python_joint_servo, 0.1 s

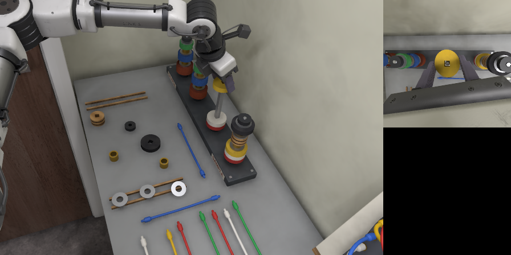R joints -45 105 89 96 -91 -68 145, 855 -65 1010, 41 -14 -90, -32 -95 0, 52. Torso joints 631. Base. Camera 250 -369 1555, 57 36 -74, 61 -79 8
arm.servo_j([-0.793, 1.832, 1.550, 1.673, -1.590, -1.189, 2.535])
arm.gripper.move(0.052)
torso.move(0.631)
base.move(0.000, 0.000, 0.000)

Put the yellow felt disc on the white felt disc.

arm.servo_j([-0.793, 1.816, 1.564, 1.682, -1.569, -1.177, 2.527])
arm.gripper.move(0.049)
